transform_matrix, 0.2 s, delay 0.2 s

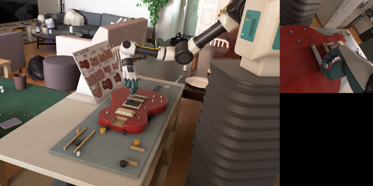R 439 -359 84, 0 0 -100, -16 99 0, 13, tips 16 32 124, 24 60 125, 6 60 125, -10 43 56, -22 42 51. Base. Camera 666 843 604, -20 -90 -40, -98 18 9
matrix: -0.988 -0.156 -0.001 0.439 -0.156 0.988 0.003 -0.359 0.000 0.003 -1.000 0.084; gripper: 0.013; thumb: 0.016 0.032 0.124; index: 0.024 0.060 0.125; middle: 0.006 0.060 0.125; ring: -0.010 0.043 0.056; little: -0.022 0.042 0.051
base: 0.000 0.000 0.000

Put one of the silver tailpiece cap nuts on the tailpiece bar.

matrix: -0.990 -0.138 0.000 0.439 -0.138 0.990 0.002 -0.359 0.000 0.002 -1.000 0.079; gripper: 0.000; thumb: 0.018 0.048 0.119; index: 0.022 0.050 0.121; middle: 0.006 0.054 0.123
